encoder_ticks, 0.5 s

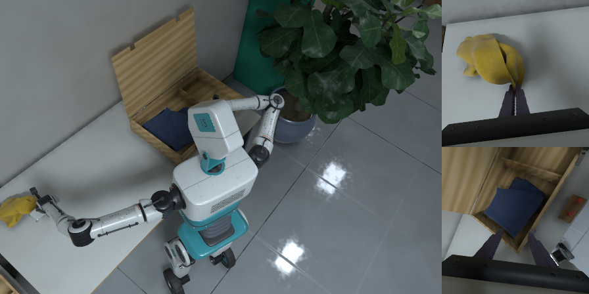R joints 101 53 -83 131 -96 84 128, 426 -151 1050, 40 15 -91, -68 -61 -40, 70. L joints 91 84 -120 73 94 -39 12, 451 670 820, 38 15 -91, 38 -93 0, 5. Torso joints 376. Base. Camera -505 532 2528, 42 -40 -82, -54 -83 13
3192,2652,1106,3534,954,3007,3510,70,3089,3009,679,2878,3119,1608,2183,5,376,0,0,2048

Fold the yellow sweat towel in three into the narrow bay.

3188,2668,1114,3548,943,2985,3457,70,3124,3056,711,2937,3060,1563,2208,0,376,0,0,2048
